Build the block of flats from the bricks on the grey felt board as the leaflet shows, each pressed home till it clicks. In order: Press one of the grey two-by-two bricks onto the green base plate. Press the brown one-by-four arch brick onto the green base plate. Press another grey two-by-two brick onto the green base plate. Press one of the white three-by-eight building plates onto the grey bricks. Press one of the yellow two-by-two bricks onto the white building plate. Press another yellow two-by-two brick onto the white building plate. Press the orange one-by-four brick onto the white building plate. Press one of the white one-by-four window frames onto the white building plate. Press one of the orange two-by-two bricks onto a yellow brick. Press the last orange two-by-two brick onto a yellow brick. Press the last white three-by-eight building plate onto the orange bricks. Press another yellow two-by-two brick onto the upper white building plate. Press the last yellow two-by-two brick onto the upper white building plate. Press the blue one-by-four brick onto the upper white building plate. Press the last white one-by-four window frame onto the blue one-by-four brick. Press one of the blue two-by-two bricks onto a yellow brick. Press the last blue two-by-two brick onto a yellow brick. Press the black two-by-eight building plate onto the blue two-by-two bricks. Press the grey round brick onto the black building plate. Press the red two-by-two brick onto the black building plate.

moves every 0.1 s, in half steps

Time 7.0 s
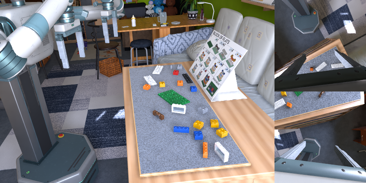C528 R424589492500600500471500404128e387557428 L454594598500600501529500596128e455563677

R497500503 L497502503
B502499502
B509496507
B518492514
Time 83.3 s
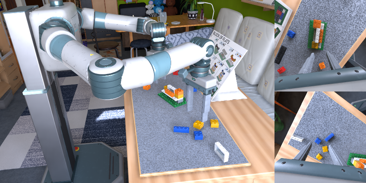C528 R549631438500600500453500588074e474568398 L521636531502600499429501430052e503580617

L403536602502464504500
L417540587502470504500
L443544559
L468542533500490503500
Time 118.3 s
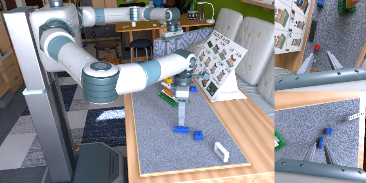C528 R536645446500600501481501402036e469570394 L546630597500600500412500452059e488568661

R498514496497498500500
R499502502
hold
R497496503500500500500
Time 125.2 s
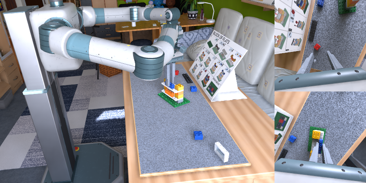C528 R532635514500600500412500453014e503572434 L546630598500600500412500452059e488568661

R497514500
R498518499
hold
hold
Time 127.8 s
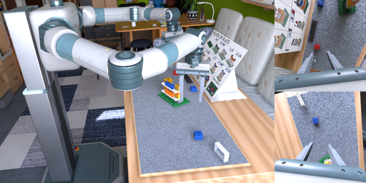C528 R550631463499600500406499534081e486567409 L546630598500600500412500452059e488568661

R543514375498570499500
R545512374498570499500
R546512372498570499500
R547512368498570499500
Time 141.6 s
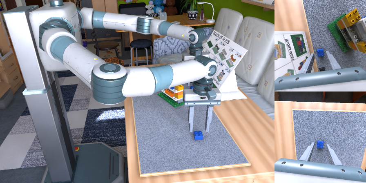C528 R552647435500600500400500504051e474572399 L568647536500600500400500495052e505574594

hold
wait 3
R497496503 L496496502
R498496506 L495496503
hold
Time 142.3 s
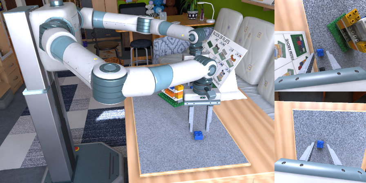C528 R551647435500600500400500504051e474572399 L568647536500600500400500495052e505574594

hold
hold
hold
L496514502500498500500
L496530502
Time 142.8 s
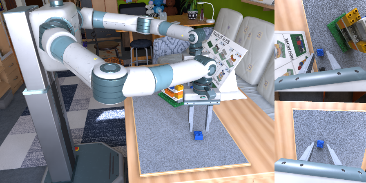C528 R552647435500600500400500504051e474572399 L567648537500600500400500495052e505574594

L496540502
L499536502498498499500
L496522502
hold
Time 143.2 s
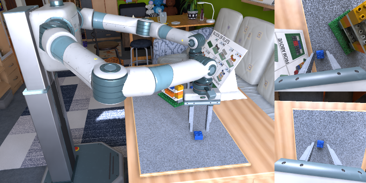C528 R552647435500600500400500504051e474572399 L567654537500600500400500494052e504577594

L496500502
L499498502500500500460
L499498502500500500460
L497496500500500500463
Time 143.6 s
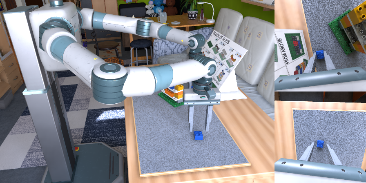C528 R552647435500600500400500504051e474572399 L568655537500600500400500494030e504578593

L496496502
hold
hold
hold
L496476502
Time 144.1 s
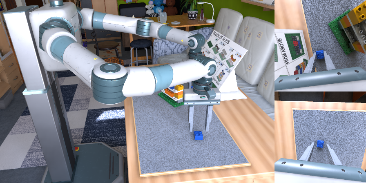C528 R552647435500600500400500504051e474572399 L567654537500600500400500494030e504577594

L492452501500498500500
L473418496500492500500
L446400489500482500500
L416392482500470500500
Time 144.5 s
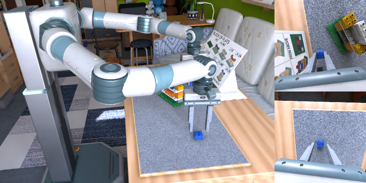C528 R552647435500600500400500504051e474572399 L564643535501600500401501489030e505572598

L393398479502462501500
L378404475500456503500e503472534
L375410472500456503500
L381424474500460503500
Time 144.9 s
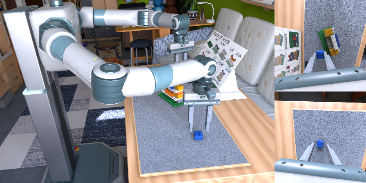C528 R551647435500600500400500504051e474572399 L545627531501600500406501466030e506566607

L394444477500468503500
L426480486500480503500
L460510493
L483522499500496503500
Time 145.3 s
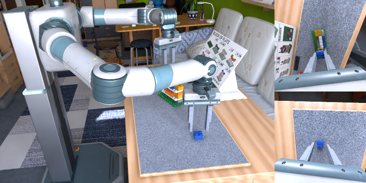C528 R551647435500600500400500504051e475572399 L532621528501600500412501453030e506564608

L493514499499498502500
hold
hold
hold
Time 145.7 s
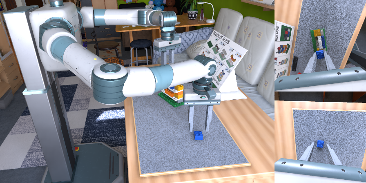C528 R552647435500600500400500504051e475572399 L531623528500600500412500452030e506566608

R497514500 L497504503
R497530500 L498512506
R497540500 L498522506
R499534502 L499526504
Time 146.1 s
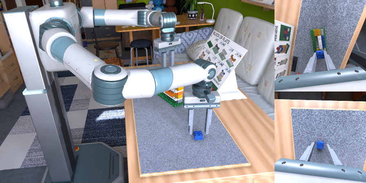C528 R551651435500600500400500504051e475574399 L531625528500600500412500452030e505567609

R499522502 L499524502
L500518500
L498512499
L497508500
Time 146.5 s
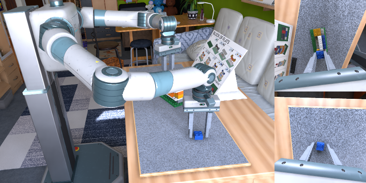C528 R552654435500600500400500504051e475575400 L531629528500600500412500452030e505569609

hold
L497504503
hold
hold
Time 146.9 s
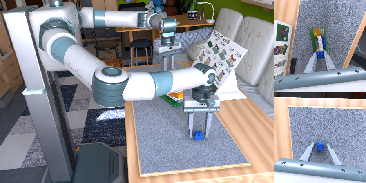C528 R551654435500600500400500504051e475575400 L531630528500600500412500452030e505570609

hold
R497496503500500500460 L496506502
R497496503500500500460 L496512502
R497496503500500500460 L496516502
R499498502500500500490 L497518503
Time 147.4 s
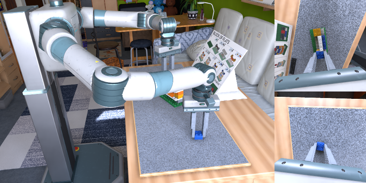C528 R551654435500600500400500504030e475575400 L531631528500600500412500452030e505570609

R499498502500500500490
R499498502500500500490
hold
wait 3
L496506502
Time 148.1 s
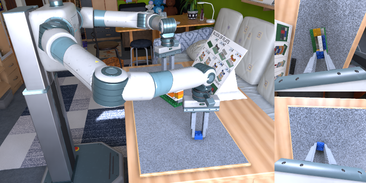C528 R551654435500600500400500504030e475575400 L531631528500600500412500452030e505570609

L496498502
hold
L496498502500500500513
hold
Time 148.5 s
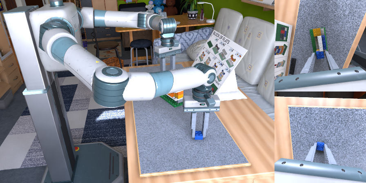C528 R552654435500600500400500504030e475575400 L531631528500600500412500452043e505570609

hold
hold
R499494502 L499494502
R499476502e506486502 L499476502
R498452509500498500500 L502456507
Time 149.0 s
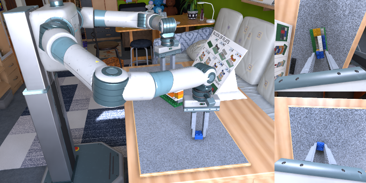C528 R552653435500600500400500504030e475575400 L531630528500600500412500452043e505570609

R494424536498492499500 L517442530500504500500
R487408572500486500500 L538444557500508500500
R484410611500478500500 L561472587500514500500
R482422635499472502500 L574508605500518500500
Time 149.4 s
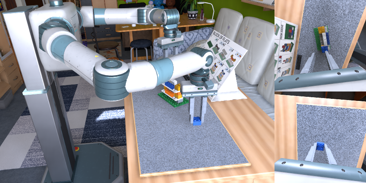C528 R550640445501600500400501497030e477569401 L537621535500600500410500455043e505564614

R480436647499468502500 L582538614500522500500
R480442650500464500500 L584550616500526500509
R479444648502464501500 L582554614500526500500
R479442648502462501500e568480574 L580554613501526498500
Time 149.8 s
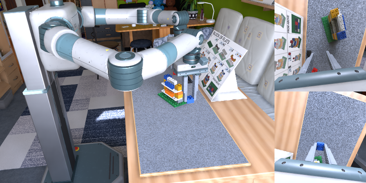C528 R547629470501600500403500477030e487567410 L551629555499600500405499469052e503567625

R477442650502464501500e572474585 L578556613501524498500
R479446648500466500500 L576560609500524497500
R481456640500472500500 L564568592500520497500
R482472622500478500500 L548572568500516497500
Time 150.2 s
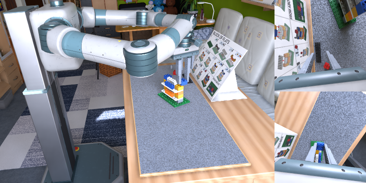C528 R544621495500600500409500458030e499563424 L565640573499600500402499483052e501571631

R488498584502486501500 L528566539
R492520545 L510554516
R494524516 L500532503
hold
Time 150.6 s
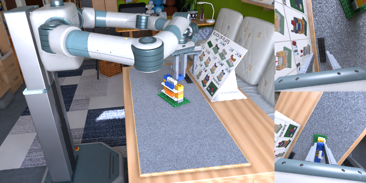C528 R543622506499600500412499452030e503564432 L568650578500600500401500486052e501576630

hold
hold
hold
hold
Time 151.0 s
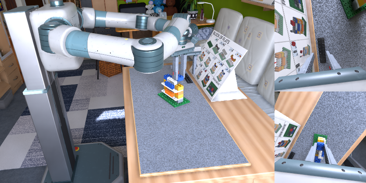C528 R543623506500600500412500452030e503564432 L568650578500600500401500486052e501576630

hold
R498500499
L498498499
hold
R497498500
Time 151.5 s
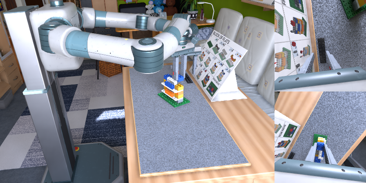C528 R543623506500600500412500452030e503565432 L569650578500600500401500486052e501576630

hold
hold
R497504500 L488508493500504500500
R498512499 L481520485500508500500
R498520499 L481530485
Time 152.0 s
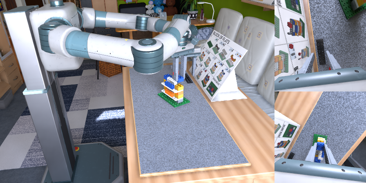C528 R543624506500600500412500452030e503565432 L567653576500600500401500489052e501577630

R498524499 L489532491
R497524500 L494522498
R496518502
R496512505
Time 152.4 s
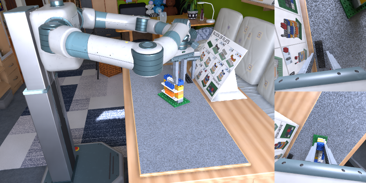C528 R543628506500600500412500452030e502567431 L566656575500600500401500490052e500580629

R497508503
R497506503
R497504500
hold
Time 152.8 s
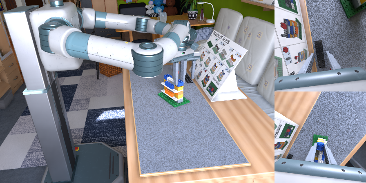C528 R543629506500600500412500452030e503568431 L566656575500600500401500490052e500580630

hold
R497506500 L499498502500500500460
R497512500 L499498502500500500460
R497516500 L497498500500500500460
R497518500 L497498500500500500490
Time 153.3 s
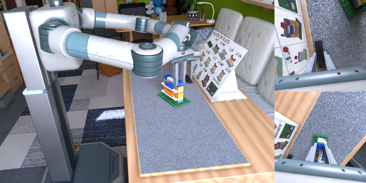C528 R543630506500600500412500452030e502569431 L566656575500600500401500490031e500580629

L499498502500500500490
L499498502500500500490
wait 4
R497506500
R497500500
R497498500
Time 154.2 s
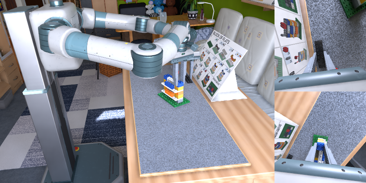C528 R543630506500600500412500452030e502569431 L566656576500600500401500490031e500580629

R497498500500500500513
hold
hold
hold
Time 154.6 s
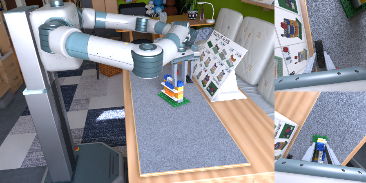C528 R543631506500600500412500452043e502569431 L566656575500600500401500490031e500580629

R497492500 L497494500
R497476500 L497476500
R498458493 L495452496
R501446462 L486422476500496500500
